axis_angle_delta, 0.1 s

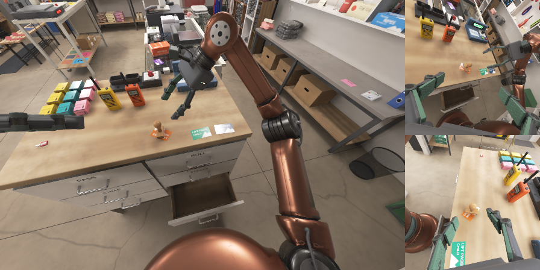R 660 1 778, 6 61 -79, 93 24 26, 80. L 535 227 878, 45 -60 -66, -48 -79 39, 138. Camera 268 -18 1107, 58 -14 -80, -24 -97 0

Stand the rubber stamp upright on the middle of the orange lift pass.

done
